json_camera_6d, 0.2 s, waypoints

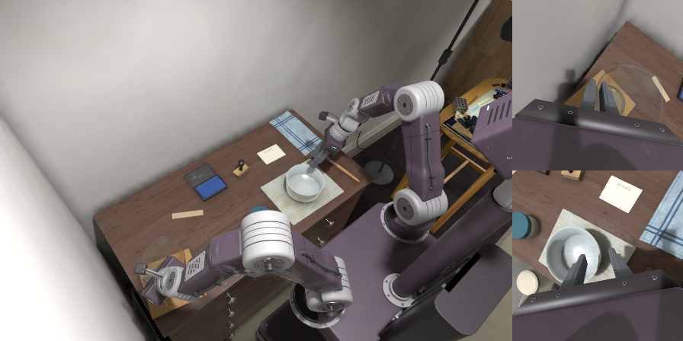R 217 -42 1289, -44 57 70, 19 -70 69, 46. L -295 297 960, -54 19 82, 49 -72 49, 11. Camera 1098, 6 -60 -79
{"right": {"position": [0.217, -0.042, 1.289], "rotation": [-0.881, -0.430, -0.197, 0.186, -0.698, 0.691], "gripper": 0.046}, "left": {"position": [-0.295, 0.297, 0.960], "rotation": [-0.683, -0.671, -0.290, 0.494, -0.716, 0.494], "gripper": 0.011}}

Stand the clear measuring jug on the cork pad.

{"right": {"position": [0.230, -0.066, 1.258], "rotation": [-0.881, -0.430, -0.196, 0.185, -0.696, 0.694], "gripper": 0.076}, "left": {"position": [-0.294, 0.302, 0.966], "rotation": [-0.685, -0.668, -0.290, 0.494, -0.719, 0.490], "gripper": 0.007}}
